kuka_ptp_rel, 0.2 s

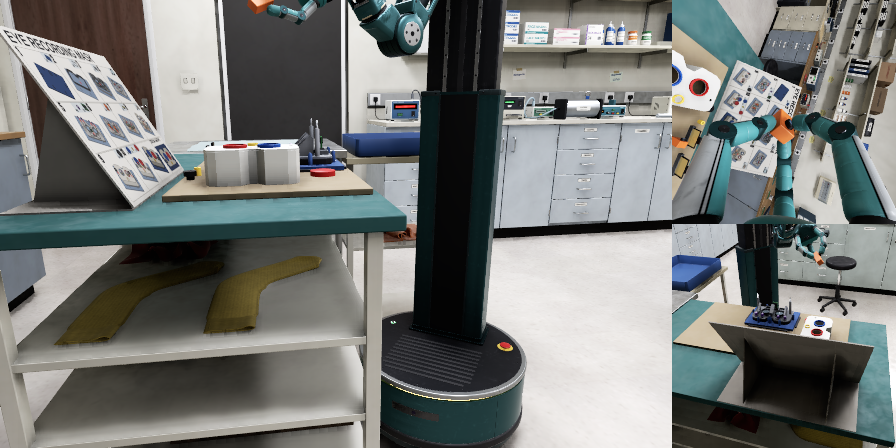R joints 28 24 117 20 -112 19, 586 -212 1205, 86 -32 -39, 20 -49 85, 23, tips 0 -20 152, 17 10 152, -18 10 152. Torso joints 836. Base. Camera 1328 317 1014, -86 -45 -26, -46 89 -1

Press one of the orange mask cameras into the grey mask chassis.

PTP_REL {A1 2.20, A2 -0.43, A3 0.29, A4 4.06, A5 0.54, A6 13.01}
GRIP(8.2)
